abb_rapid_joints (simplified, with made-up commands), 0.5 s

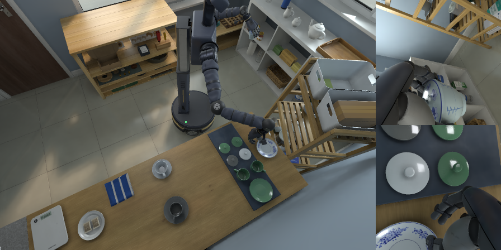R joints 23 67 -5 66 -118 103 -7, 433 -669 65, 51 -12 -85, -82 21 -53, 24, tips 15 27 124, 23 67 125, 6 66 125, -10 40 66, -22 39 60. L joints -1 57 11 112 76 -63 -55, 503 388 115, 43 17 -89, -50 86 -8, 64, tips 15 -8 124, 21 -86 125, 4 -89 126, -12 -90 122, -27 -84 109. Torso joints 717. Base. Camera -26 -1144 1201, -2 45 -89, 100 5 1
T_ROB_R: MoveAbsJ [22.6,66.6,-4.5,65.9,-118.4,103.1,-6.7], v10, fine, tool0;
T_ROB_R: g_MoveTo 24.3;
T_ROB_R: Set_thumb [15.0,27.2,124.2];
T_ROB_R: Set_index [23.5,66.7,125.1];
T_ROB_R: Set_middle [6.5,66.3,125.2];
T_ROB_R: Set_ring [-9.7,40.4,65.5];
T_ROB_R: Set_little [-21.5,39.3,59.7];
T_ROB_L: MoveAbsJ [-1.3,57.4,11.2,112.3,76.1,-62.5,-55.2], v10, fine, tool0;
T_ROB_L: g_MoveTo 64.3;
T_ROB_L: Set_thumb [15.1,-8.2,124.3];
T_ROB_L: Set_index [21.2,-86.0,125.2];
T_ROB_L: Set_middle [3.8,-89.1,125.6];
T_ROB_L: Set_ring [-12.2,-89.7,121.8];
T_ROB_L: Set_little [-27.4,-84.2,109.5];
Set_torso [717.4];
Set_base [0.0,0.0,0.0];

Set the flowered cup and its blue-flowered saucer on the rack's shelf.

T_ROB_R: MoveAbsJ [23.9,65.1,-6.1,64.0,-119.6,101.4,-7.2], v40, fine, tool0;
T_ROB_R: g_MoveTo 24.4;
T_ROB_R: Set_thumb [15.3,27.8,124.2];
T_ROB_R: Set_middle [6.5,66.7,125.1];
T_ROB_R: Set_ring [-9.8,40.3,65.3];
T_ROB_R: Set_little [-21.3,39.3,59.7];
T_ROB_L: MoveAbsJ [-1.4,57.5,11.3,112.3,76.2,-62.6,-55.2], v10, fine, tool0;
T_ROB_L: g_MoveTo 49.5;
T_ROB_L: Set_thumb [15.4,-31.1,122.3];
T_ROB_L: Set_index [20.5,-74.0,124.4];
T_ROB_L: Set_middle [3.8,-82.2,124.4];
T_ROB_L: Set_ring [-11.5,-86.5,121.8];
